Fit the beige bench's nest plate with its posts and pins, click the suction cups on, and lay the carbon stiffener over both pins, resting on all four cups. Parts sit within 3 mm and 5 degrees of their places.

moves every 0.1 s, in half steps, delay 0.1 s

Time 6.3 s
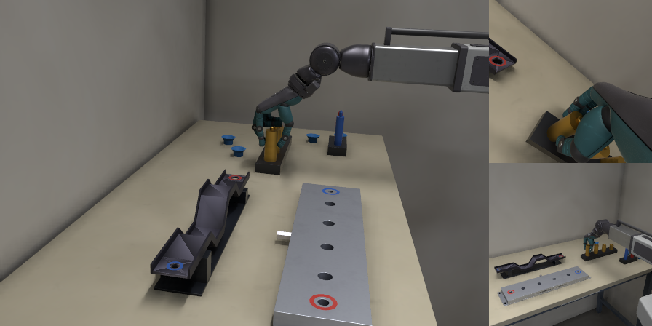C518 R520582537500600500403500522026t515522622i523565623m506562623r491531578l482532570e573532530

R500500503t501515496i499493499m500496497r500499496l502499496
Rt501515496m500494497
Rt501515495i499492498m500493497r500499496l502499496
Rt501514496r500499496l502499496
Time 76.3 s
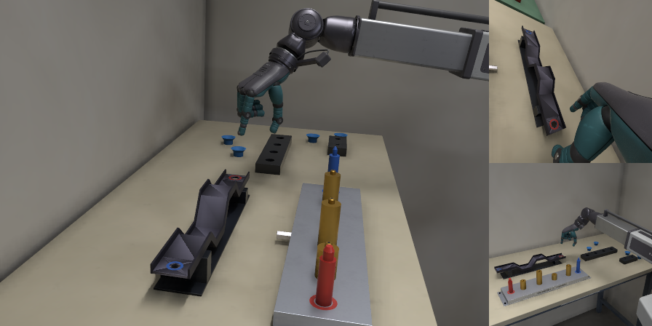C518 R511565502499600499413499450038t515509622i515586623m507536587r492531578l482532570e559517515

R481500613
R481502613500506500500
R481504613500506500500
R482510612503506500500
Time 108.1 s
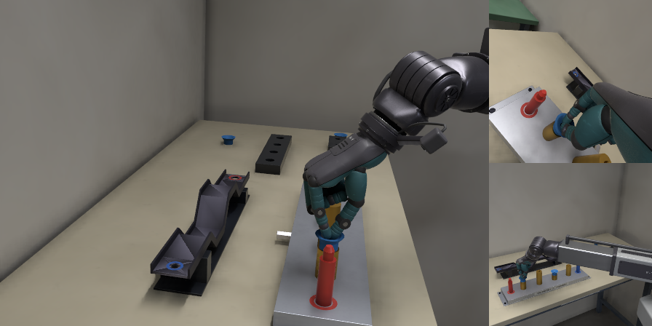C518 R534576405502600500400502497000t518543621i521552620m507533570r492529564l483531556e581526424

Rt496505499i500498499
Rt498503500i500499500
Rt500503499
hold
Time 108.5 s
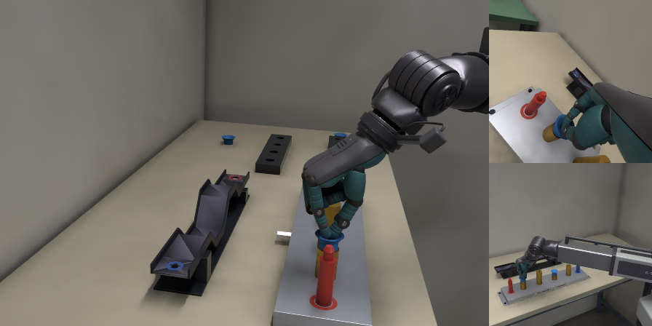C518 R533576405502600499400502497000t516543621i521552620m507533570r492529564l483531556e581525424

Rt501501499i500499500
R499498506t499497500i498501500m500502512r499502510l499501511
R499476506502500499500t498494501i495507502
R499450506t499491501i496510502m500503511
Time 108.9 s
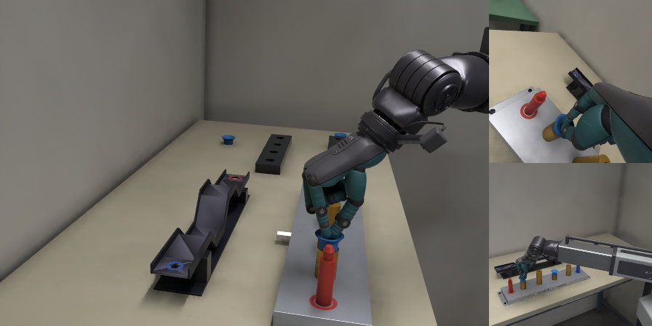C518 R533576405502600500400502497000t516542621i520553620m507533572r492529566l483531558e581525424

R502438512t499490501i496511502m499502508r500501503
R503444526t500489500i498510501m499502506r500501503l500501502
R505462557500502500500t500489500i499510501l500501502
R507480589t500488499i500511500r500500502l500501502
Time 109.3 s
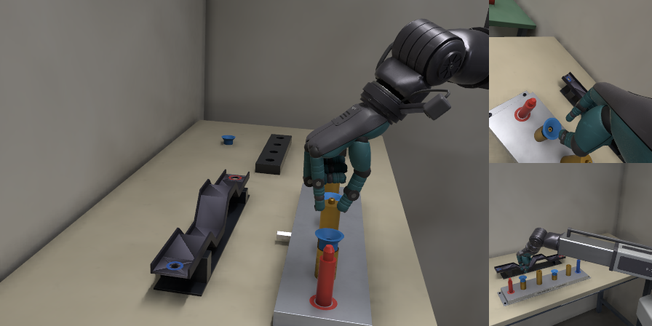C518 R534565407503600500400503497005t515531622i515565623m506536585r492531575l482532567e581516426

R511492609500502500500t500488500i500512500l500500503
R515498614500502500500t500488500i500512500r500500501
R515500614t500489500i500511500l500500501
R513500615500502500500l500500501
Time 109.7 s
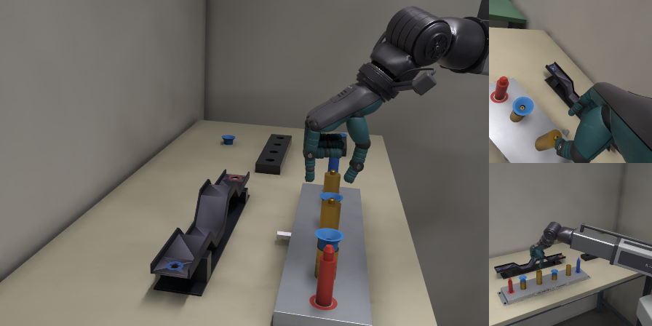C518 R536562428502600500400502498026t515517622i515579623m506537587r492531578l482532570e585514444

R513500615
R515500614502504499500
R516502613
R518502614501502502500
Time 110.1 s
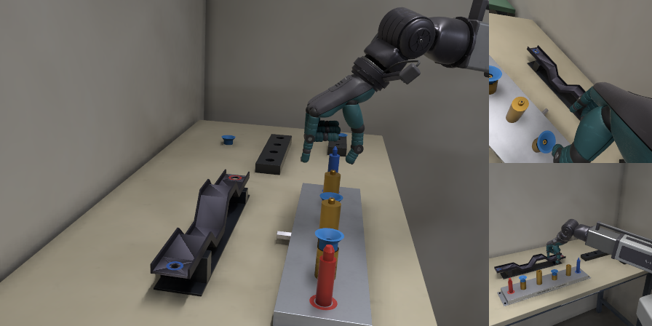C518 R539563451502600500400502499037t515509622i515585623m506537587r491531578l482532570e589515464

R518500614501502502500
R518500614
R518500614502502499500
R520502615
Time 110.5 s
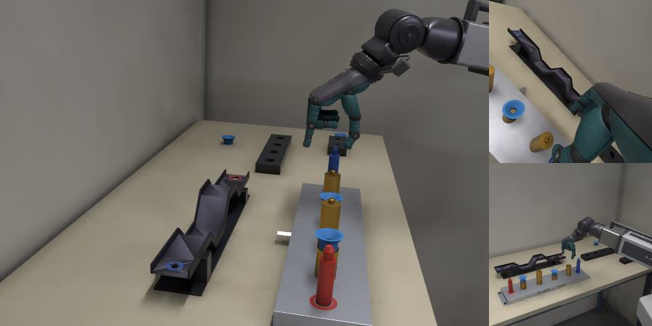C518 R543563474501600500400501501037t515509622i515586623m506537587r491531578l482532570e594515483

R522502613500504500500
R522502613
R522500613
R522500613503502500500
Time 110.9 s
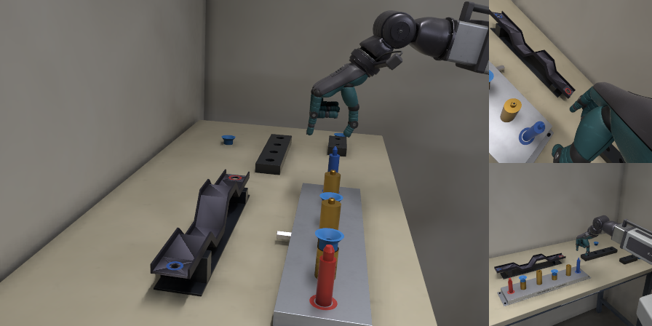C518 R547563498501600499400501502037t515509622i515586623m506537587r491531578l482532570e599516502

R523502612
R523502612502504499500
R525502614
R525502614
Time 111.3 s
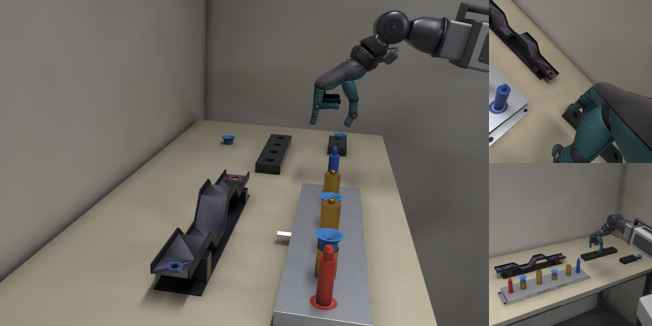C518 R552563521501600500400501504037t515509622i515586623m506537587r491531578l482532570e604516520

R526502612503502500500
R528502611
R529502613500504500500
R528500611500504500500
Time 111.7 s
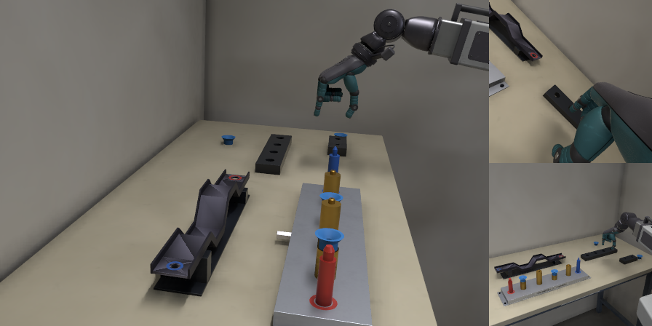C518 R558564544501600500400501505037t515509622i515586623m506537587r491531578l482532570e608517538

R528500611
R529500610
R531502611502502499500
R531502611503504500500
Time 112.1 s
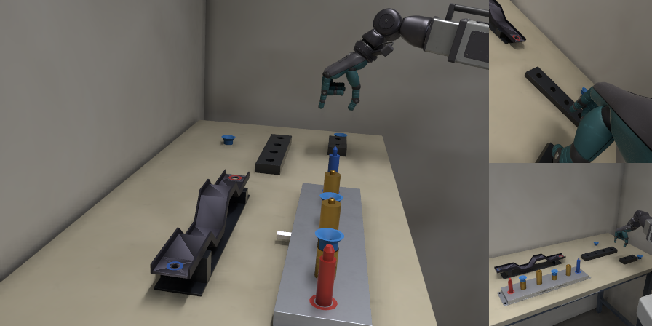C518 R564564566501600500400501506037t515509622i515586623m506537587r491531578l482532570e613517556

R532500610
R532500610
R532504610502502499500
R531510606500504500500
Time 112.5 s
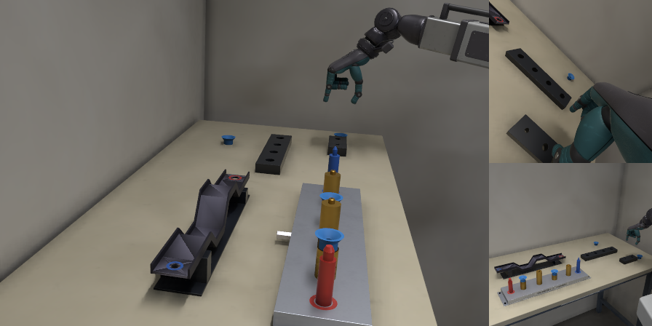C518 R570564589500600500400500508037t515509622i515586623m506537587r491531578l482532570e617517575

R526526584
R518548560
R508574532
R502590512
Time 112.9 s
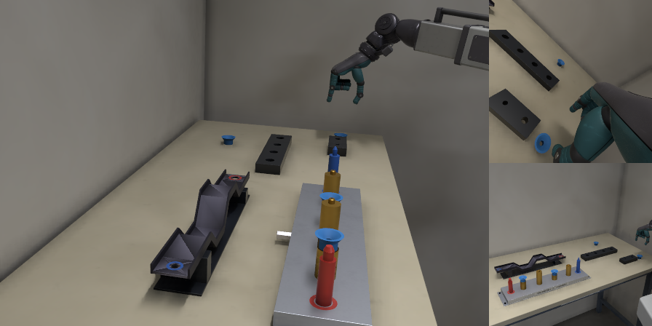C518 R576569607500600500400500509037t515509622i515586623m506537587r491531578l482532570e621521590

R500586500
R500568500
R500540500
hold
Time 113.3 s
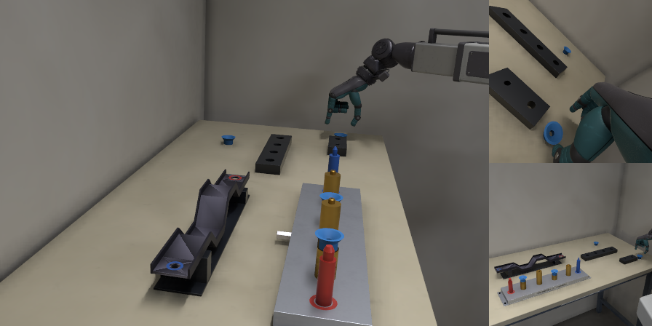C518 R576585608500600500400500510037t515509622i515586623m506537587r491531578l482532570e621535591

hold
hold
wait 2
R500502500
hold
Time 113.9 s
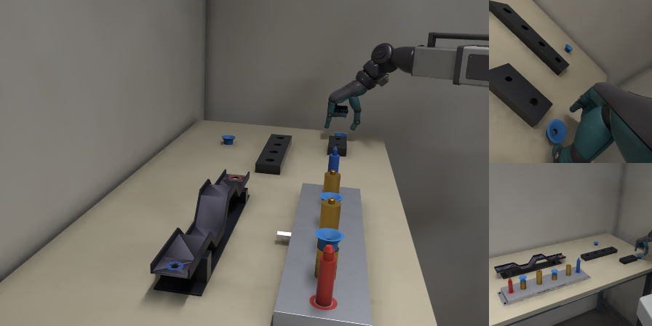C518 R576588608500600500400500510037t515509622i515586623m506537587r491531578l482532570e621536591

hold
hold
R499514498t500503500i499496500
R497528497t500504500i499494500
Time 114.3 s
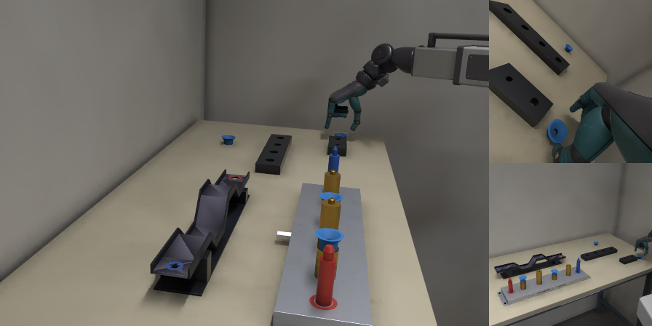C518 R576588608500600500400500510037t515509622i515585623m506537587r491531578l482532570e621537591

R499532498t500504500i500495500
R500528500i500494500
R500522500i500494500
R500516500t500502500
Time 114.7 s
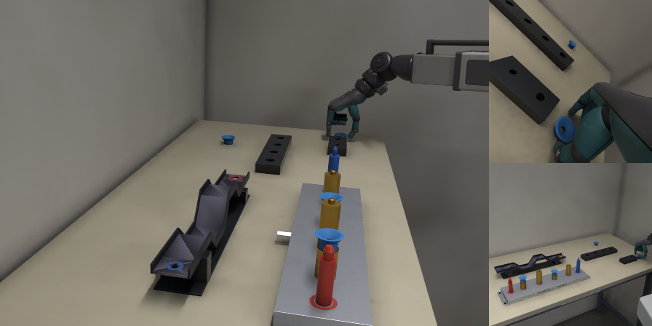C518 R576595607500600500400500510029t515514622i515578623m506537587r491531578l482532570e621541590

Rt500503500i500495500
Rt500504500i500496500
R500500503i500496500
Rt500503500i500496500
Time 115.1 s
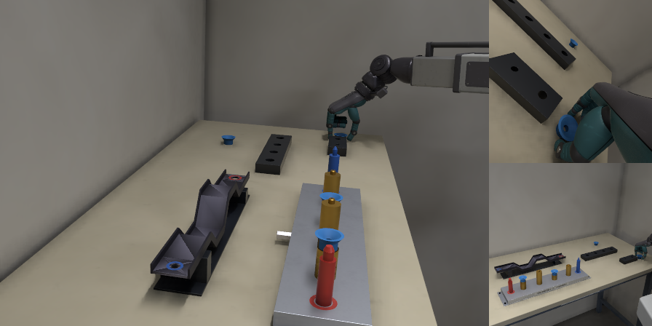C518 R576596607500600500400500510023t515517622i515572623m506537587r491531578l482532570e621543590

Rt500503500i500496500
Rt500504500i500495500
Rt500505500i500495499
Rt500505500i500495499
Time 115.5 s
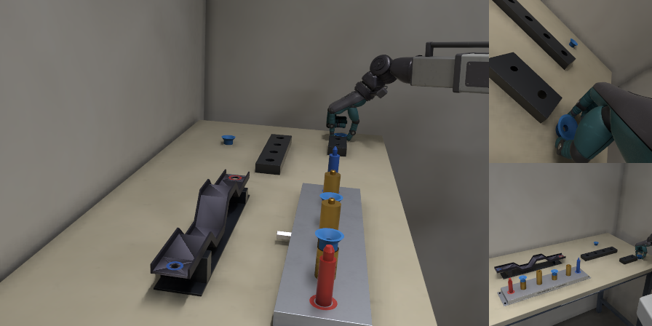C518 R576596607500600500400500510017t515520622i515568623m506537587r491531578l482532570e621543590

Rt500504499
Rt501511497i502490498m501498497r500499497l501500498
Rt502518495i503483496m501498496r500499496l502499496
Rt502518495i503482496m500498496r500499496
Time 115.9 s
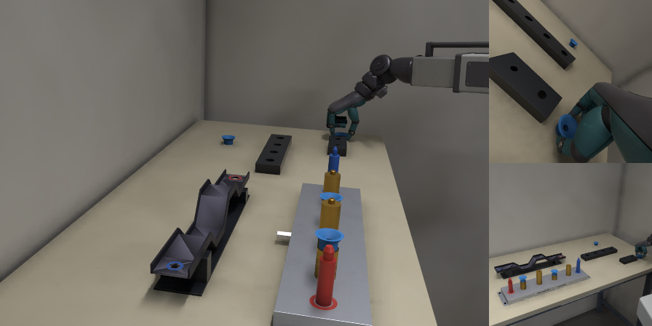C518 R576596607500600500400500510011t515523621i516564622m506536586r492531577l482532569e621543590

Rm500498496r500499496l502499496
Rt502518495m500498496r500499496l501499496
R500496500m500499496r500499496l501499496
R500472500i501487496m500499496r500499496l501499496
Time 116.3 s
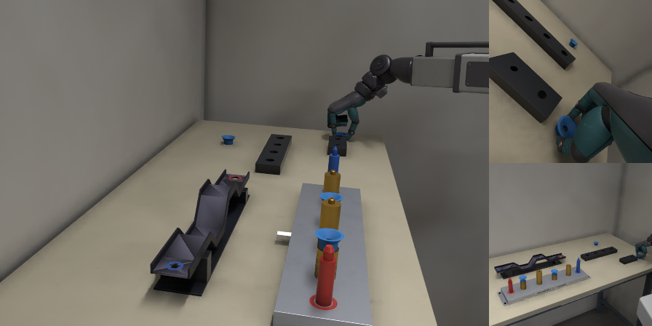C518 R576596607500600500400500510008t515523622i517560622m506533580r492530573l483531564e621543590

R498442501t502519494i501488496m500499496r500499496l501500496
R498412501m500499496r500499496
R500396500m500499496r500499496
R499396496m500499496r500500496l500500498
